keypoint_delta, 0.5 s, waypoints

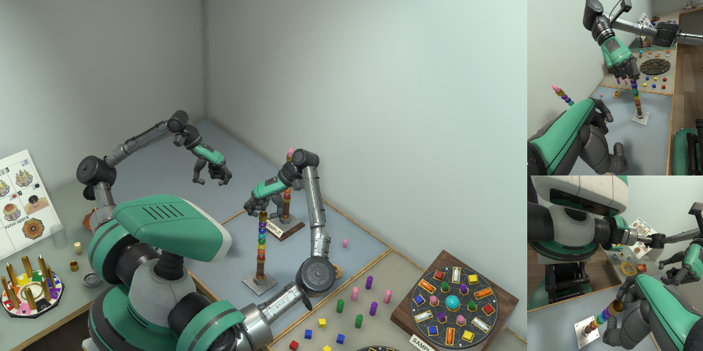R 44 1204 1244, -2 98 -19, -100 -1 7, 20, tips 17 23 107, 17 71 107, 6 44 74, -10 40 66, -21 39 60. L -116 1190 1365, -1 95 -31, -100 0 4, 24, tips 16 -19 106, 17 -74 107, 6 -43 74, -10 -40 66, -21 -39 59. Base. Camera 2257, 2 64 77, 100 -4 0

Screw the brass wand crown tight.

R494502499517499511509500489t500500500i500500500m500500500r499500500l500500500 L500500500504500499495500500t500500500i499500500m500499499r500499499l500500499 B500500500
